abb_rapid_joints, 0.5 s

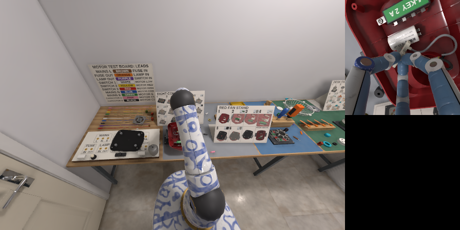R joints -4 50 -23 88 17 64 -47, 503 -98 904, -29 4 -96, 88 40 -25, 1, tips 0 -12 146, 5 4 145, -6 4 145. Torso joints 586. Base. Head -15 45. Camera 19 130 1612, 68 -18 -71, -26 -97 0
MoveAbsJ [-3.8,49.7,-23.1,87.6,17.2,63.6,-47.5], vmax, fine, tool0;
g_MoveTo 0.7;
Set_thumb [0.0,-11.6,145.9];
Set_index [5.2,3.8,145.4];
Set_middle [-5.6,4.2,145.4];
Set_torso [585.5];
Set_base [0.0,0.0,0.0];
Set_head [-15.1,45.1];

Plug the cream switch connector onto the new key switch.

MoveAbsJ [-4.3,47.5,-23.7,89.0,17.4,64.1,-45.9], vmax, fine, tool0;
g_MoveTo 9.6;
Set_thumb [0.0,6.1,135.8];
Set_index [-14.1,-8.8,130.4];
Set_middle [13.7,-8.3,130.2];
Set_head [-14.9,45.0];
